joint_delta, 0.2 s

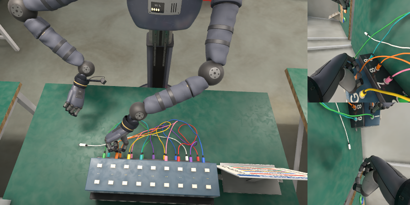R joints 32 74 -94 117 -22 -70 68, 367 -431 909, 17 -67 -72, 97 24 0, 10, tips 18 30 106, 18 64 107, 6 44 74, -10 40 66, -21 39 60. L joints 52 -4 -88 60 20 -31 -18, 577 -183 923, 69 5 -72, 2 100 9, 0, tips 18 -36 107, 20 -53 109, 7 -44 63, -10 -41 57, -22 -41 52. Torso joints 869. Base. Camera 791 -37 1760, -49 1 -87, -2 100 2

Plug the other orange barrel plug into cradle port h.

R500500500499501501500501t500500500i500500500m500500500r500500500l500500500 L504497499495508502496500t501488493i501512492m500499499r500499499l500499500 B500500500
